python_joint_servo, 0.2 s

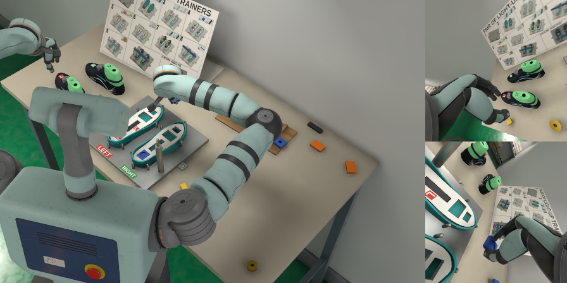R joints 100 49 -70 107 84 -88 61, 572 -46 108, 23 -26 -94, 75 66 0, 12, tips 13 21 104, 12 56 105, 5 37 55. L joints 126 93 -92 117 110 -90 90, 521 298 212, -1 0 -100, -98 -20 1, 31, tips 13 -18 104, 18 -61 105, 3 -61 105. Torso joints 164. Base. Camera -444 -414 1195, 62 15 -77, 24 -97 1
right.servo_j([1.741, 0.863, -1.219, 1.862, 1.471, -1.529, 1.069])
right.gripper.move(0.012)
right.move_thumb(0.013, 0.021, 0.104)
right.move_index(0.012, 0.056, 0.105)
right.move_middle(0.005, 0.037, 0.055)
left.servo_j([2.196, 1.626, -1.601, 2.041, 1.923, -1.575, 1.574])
left.gripper.move(0.031)
left.move_thumb(0.013, -0.018, 0.104)
left.move_index(0.018, -0.061, 0.105)
left.move_middle(0.003, -0.061, 0.105)
torso.move(0.164)
base.move(0.000, 0.000, 0.000)

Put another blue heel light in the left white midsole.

right.servo_j([1.818, 0.815, -1.206, 1.922, 1.548, -1.578, 1.116])
right.gripper.move(0.000)
right.move_thumb(0.014, 0.033, 0.101)
right.move_index(0.014, 0.045, 0.102)
right.move_middle(0.005, 0.037, 0.054)
left.move_index(0.017, -0.061, 0.105)
